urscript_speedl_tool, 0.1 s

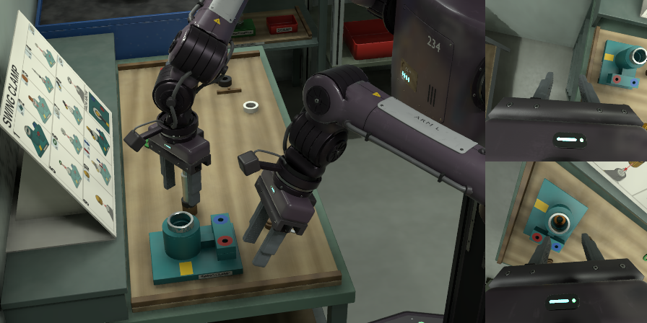R -135 864 1121, -3 100 1, -70 -3 71, 56. L -5 821 917, -44 89 -12, -26 0 97, 46. Base. Camera 1010, -2 58 81, 100 3 0

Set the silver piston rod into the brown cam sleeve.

speedl(in_tool([-0.164, 0.122, -0.057, -0.19, 0.17, 0.48]), a=5) # right
rq_move(121) # right
speedl(in_tool([-0.004, 0.103, 0.019, -0.07, 0.00, 0.11]), a=5) # left
rq_move(148) # left
set_base([0.000, 0.000, 0.00])
